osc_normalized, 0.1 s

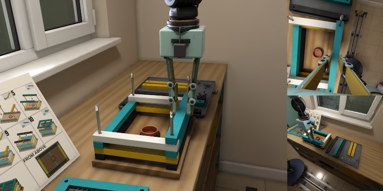R 555 -168 139, 1 0 -100, -85 -53 0, 29. Base. Camera 31 433 492, 71 -60 -37, -66 -75 -5

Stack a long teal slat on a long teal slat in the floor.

[-0.002, 0.003, -0.002, 0.000, 0.000, 0.000, 0.50, 0.000, 0.000, 0.000]
